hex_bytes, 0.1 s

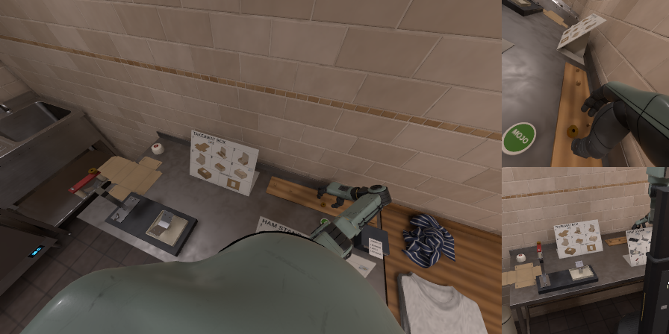R 415 838 402, -4 100 4, -69 -6 72, 61, tips 19 16 148, 31 96 150, 8 96 150, -13 49 80. Base. Head 24 53. Camera 913, 0 80 60, 100 0 0

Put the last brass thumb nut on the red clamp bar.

7FD7FB80B80C7F57FF790800800800800800800800800800800800800800800800800800
